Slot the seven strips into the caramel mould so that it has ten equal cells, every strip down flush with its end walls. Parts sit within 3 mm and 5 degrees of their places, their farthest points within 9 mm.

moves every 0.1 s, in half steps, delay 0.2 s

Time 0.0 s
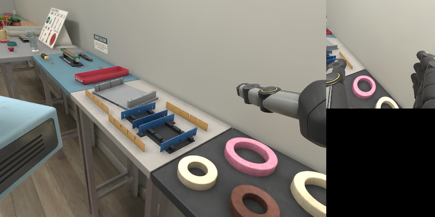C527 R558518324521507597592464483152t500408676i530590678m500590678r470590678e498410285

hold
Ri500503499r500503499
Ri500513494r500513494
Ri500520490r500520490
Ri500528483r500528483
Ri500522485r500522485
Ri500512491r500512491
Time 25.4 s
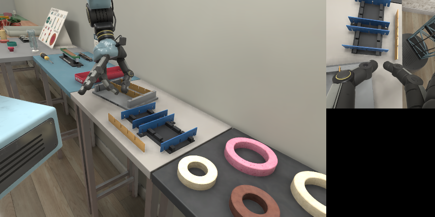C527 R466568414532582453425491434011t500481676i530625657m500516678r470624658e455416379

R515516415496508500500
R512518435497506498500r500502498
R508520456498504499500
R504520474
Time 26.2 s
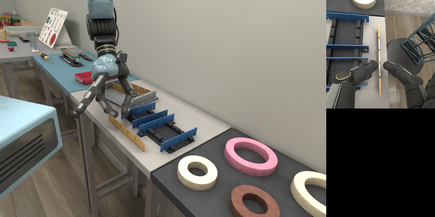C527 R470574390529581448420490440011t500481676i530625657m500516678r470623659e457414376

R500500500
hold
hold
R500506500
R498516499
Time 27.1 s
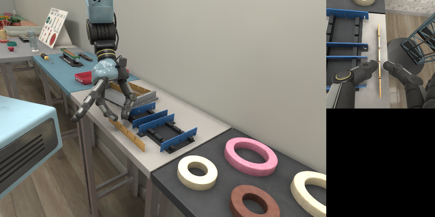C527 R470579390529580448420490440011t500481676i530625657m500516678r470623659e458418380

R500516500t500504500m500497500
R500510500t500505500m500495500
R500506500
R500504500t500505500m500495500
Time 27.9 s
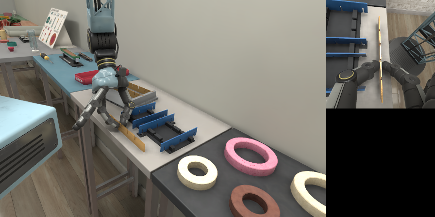C527 R470584390529580448420490441000t500487676i530625657m500510679r470622659e459421383

R500474500t500516492i500491508m500475486r500494505
R500454500i500491507m500477487r500492506
R500440500t500516493i500492506m500476488r500494504
R492440516i500492506r500496503
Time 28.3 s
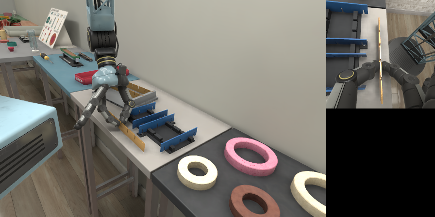C527 R470581390529580448420490441000t500488675i530619662m500508677r470615665e458417379

R482450545498496499500i500492505r500499500
R470464575498492499500i500492505m500476487r500501499
R463476595498490499500
R462484604498490499500i500494503r500495503
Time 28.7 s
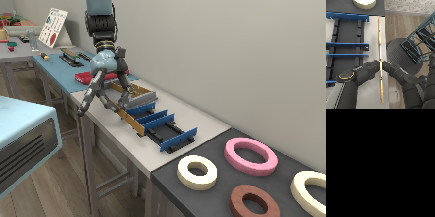C527 R466568399531580449422490438000t500489675i530607671m500509677r470607670e454413375

R461490605498492499500
R459496604498490499500i500494503
R459500604499490497500i500494503r500497501
R459506604499490497500
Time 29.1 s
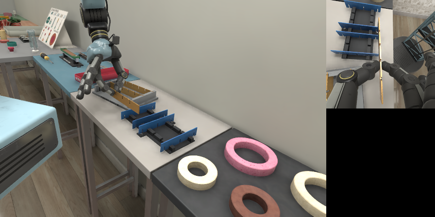C527 R459566418534579449425490434000t500489675i530602673m500509677r470604673e450420385

R461510602499490497500i500496502r500498501
R466516590499490497500i500497501r500496502
R472518572501492498500
R481520550500494500500
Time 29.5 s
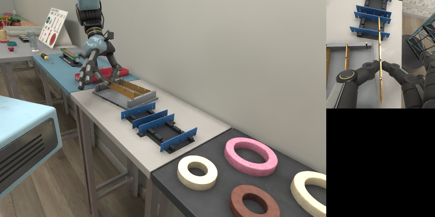C527 R450568442539578451431490429000t500489675i530596676m500509677r470600674e445431397

R492522528r500497501
R497520512
R500514504
R500506500
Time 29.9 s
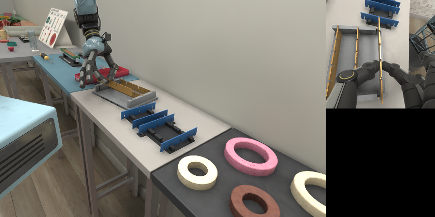C527 R447572449540578452433489427000t500489675i530594676m500509677r470596676e443438402

hold
hold
hold
R501502498
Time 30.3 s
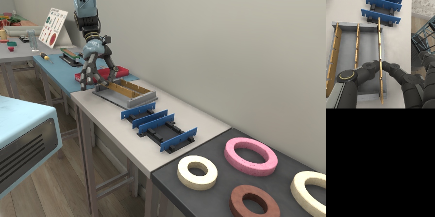C527 R447573449540578452433490427000t500489675i530594676m500509677r470595676e443438402

R501508498501500498500
R500510500
R500510500
R503510499
R504508498
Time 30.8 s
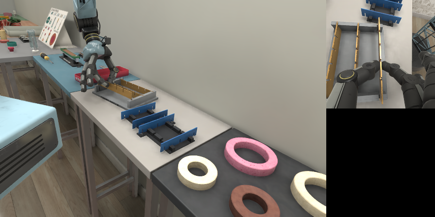C527 R447575449541578452433491427000t500489675i530594676m500509677r470595676e443439403

R505506496
R503504495
R500504496
R500506500
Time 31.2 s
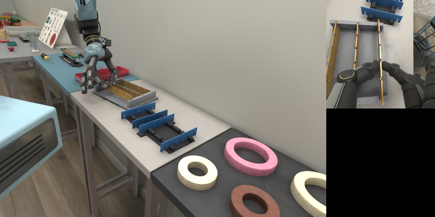C527 R448576449541578453433491427000t500489675i530594676m500509677r470595676e443439403

R499508502
R500510500
R500510500
R500512500
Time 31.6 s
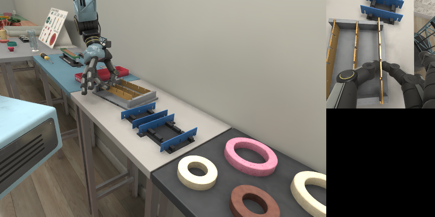C527 R447578449541578452433490427000t500489675i530594676m500509677r470595676e443441404

R500512500
R500512500
R500510500
R500512500
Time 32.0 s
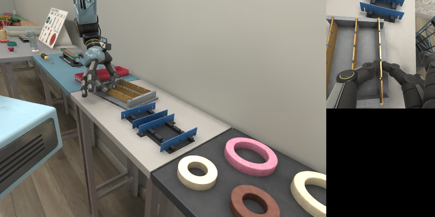C527 R447580449541578452433491427000t500489675i530594676m500509677r470595676e443442405

R500510500
R501506498
hold
hold
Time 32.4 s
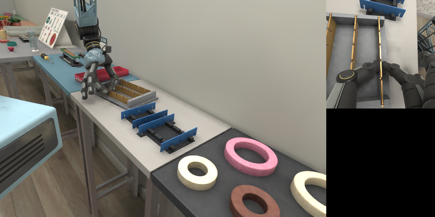C527 R447582449541578452433491427000t500489675i530594676m500509677r470595676e443443406

Rt500510496m500484493r500499500
R500500500t500502499m500496498r500499500
Rt500499500m500501500r500501500
Rr500501500
Rt500499500
Rt500499500m500500499
Rt500496500m500503500
Rt500496500m500504500
hold
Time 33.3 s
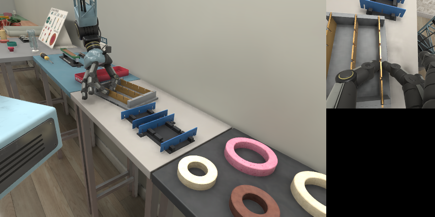C527 R447582449541578452433491427001t500486676i530594676m500511678r470596676e443443406

Ri500515492m500503500r500514492
R500486500i500517491r500517491
R501472498t500499500i500517490r500520488
R502458497500502500500i500516489r500515489
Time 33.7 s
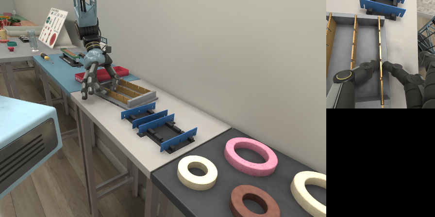C527 R447582449541578452433490427009t500483676i530602673m500515678r470602673e443443406

R506452494502506501500i500514490
R513458490506516501500i500510492r500508493
R519472481510526499500
R525484475512532500500i500502498
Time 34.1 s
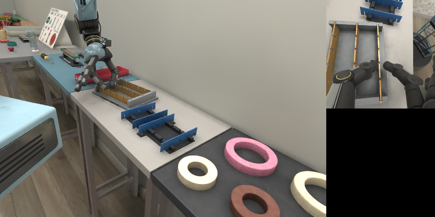C527 R449573448538579452429492430010t500482676i530623659m500516678r470621660e444436401

R526490474512536500500i500504496
R528490473513538501500
R528492473513536501500
R526492474513536501500i500505496
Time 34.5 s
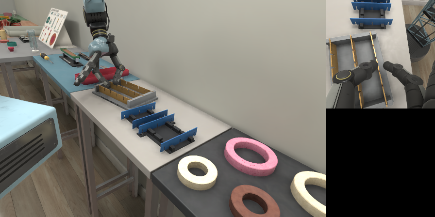C527 R453570443528583451415497447010t500482676i530622660m500516678r470624657e450430395

R527494472513536501500
R526494474513536501500i500503497
R527496472513536501500
R527496472513536501500
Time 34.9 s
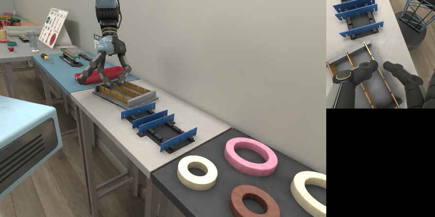C527 R458569438515588454404501471010t500482676i530625657m500516678r470624657e455424387

R527498472513536501500
R525498471513536501500
R525498471514536499500
R527498472514536499500
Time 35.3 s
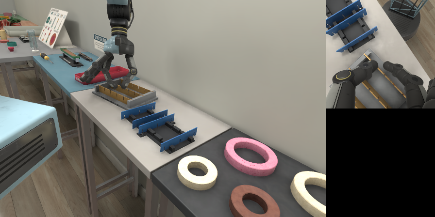C527 R464568432503592461400502498010t500482676i530625656m500516678r470624657e460418379

R528500470513536501500
R525502471513536501500
R525500471513536501500
R525500471513536501500
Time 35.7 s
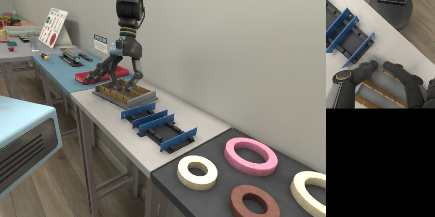C527 R469569426494595471403501524010t500482676i530625656m500516678r470624657e463413371

R525502471513534501500
R525504471514534499500
R523506470514536499500
R524506468513536501500
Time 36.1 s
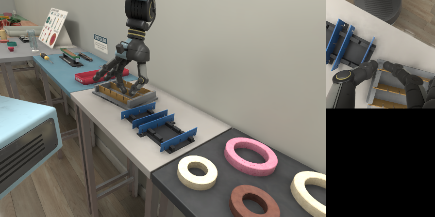C527 R474569420487598483413497548010t500482676i530625656m500516678r470624657e466409363

R523508470513534501500
R522510476512530500500
R514510481510524499500
R511512486507516500500
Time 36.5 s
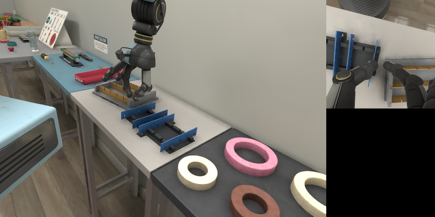C527 R479570415484599496428491569010t500482676i530625656m500516678r470624657e469406355

R506512490504510500500
R505512496502506501500
R500510500
R500506500
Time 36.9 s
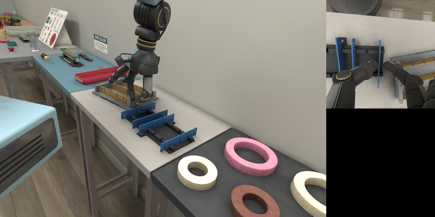C527 R481573412484599502436488576010t500482676i530625656m500516678r470624657e471406354

hold
R500500500
hold
R500502500
